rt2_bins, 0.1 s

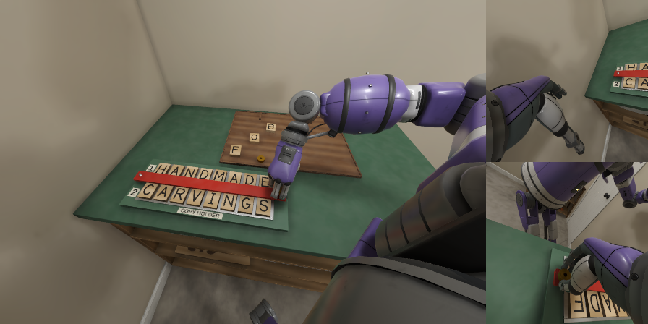R 276 -300 58, -1 0 -100, -36 93 0, 19, tips 14 29 124, 23 64 125, 6 62 125, -10 41 59. L 445 221 247, 0 0 -100, -100 0 0, 96, tips 15 12 123, 21 -106 124, 4 -106 125, -13 -107 122. Base. Head -40 47. Camera 152 -51 448, 52 -44 -73, -64 -76 0

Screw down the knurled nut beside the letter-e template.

0 128 128 128 128 128 90 245 128 128 128 128 128 128 128 128 128 128 128 128 128 128 128 128 128 128 0 128 128 128 128 128 128 128 128 128 128 128 128 128 128 128 128 128
